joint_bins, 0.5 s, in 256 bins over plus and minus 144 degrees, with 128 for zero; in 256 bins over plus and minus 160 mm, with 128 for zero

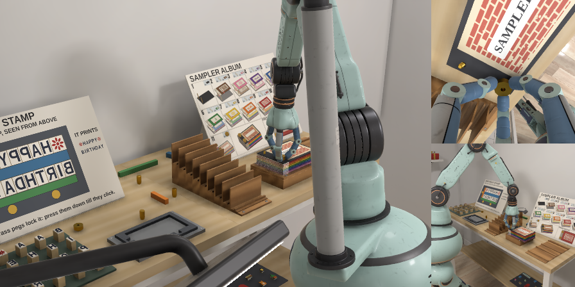R joints 44 27 116 10 32 139, 298 -310 93, 0 0 -100, -98 21 0, 19, tips 0 -17 146, 15 9 146, -15 9 146. Torso joints 276. Base. Camera -511 1205 821, 52 -76 -38, -82 -57 1

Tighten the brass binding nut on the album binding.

128 128 128 128 128 150 44 128 120 130 139 133 132 117 135 132 128 128 128 128
